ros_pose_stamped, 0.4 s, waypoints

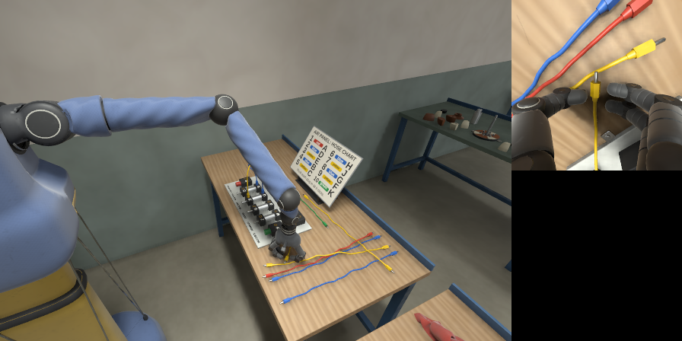R -271 -943 854, 0 0 -100, 75 66 0, 29, tips 0 -26 159, 15 25 160, -15 25 161. Base. Camera -890 -530 1847, 75 -33 -57, -42 -91 -2
pose: {position: {x: -0.2706, y: -0.9435, z: 0.8537}, orientation: {x: -0.413, y: -0.911, z: 0.001, w: 0.002}}
gripper: {position: 0.0290}
thumb: {thumb_x: 0.0000, thumb_y: -0.0265, thumb_z: 0.1590}
index: {index_x: 0.0152, index_y: 0.0250, index_z: 0.1602}
middle: {middle_x: -0.0152, middle_y: 0.0251, middle_z: 0.1606}
base: {forward: 0.0000, left: 0.0000, turn_left: 0.000}

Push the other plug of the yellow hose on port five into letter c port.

pose: {position: {x: -0.2709, y: -0.9426, z: 0.8505}, orientation: {x: -0.410, y: -0.912, z: 0.003, w: 0.002}}
index: {index_x: 0.0152, index_y: 0.0256, index_z: 0.1600}
middle: {middle_x: -0.0152, middle_y: 0.0251, middle_z: 0.1605}
base: {forward: -0.0001, left: 0.0000, turn_left: -0.001}
